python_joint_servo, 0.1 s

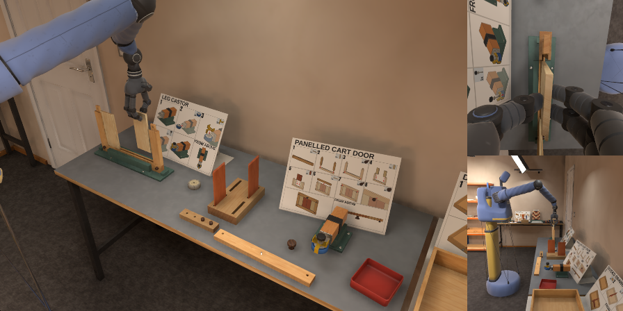R joints 108 17 -126 91 -60 20 -17, 815 -69 291, -6 -1 -100, -100 1 6, 3, tips 0 -12 176, 15 13 178, -15 13 177. Torso joints 892. Base. Camera -260 -1311 1101, 69 48 -54, 56 -83 -2
arm.servo_j([1.892, 0.300, -2.207, 1.590, -1.054, 0.342, -0.293])
arm.gripper.move(0.003)
arm.move_thumb(0.000, -0.012, 0.176)
arm.move_index(0.015, 0.013, 0.178)
arm.move_middle(-0.015, 0.013, 0.177)
torso.move(0.892)
base.move(0.000, 0.000, 0.000)

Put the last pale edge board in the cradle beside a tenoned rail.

arm.servo_j([1.849, 0.299, -2.218, 1.580, -1.026, 0.298, -0.320])
arm.gripper.move(0.000)
arm.move_thumb(0.000, 0.008, 0.165)
arm.move_index(0.015, -0.005, 0.170)
arm.move_middle(-0.015, -0.005, 0.170)
base.move(0.000, 0.000, -0.001)
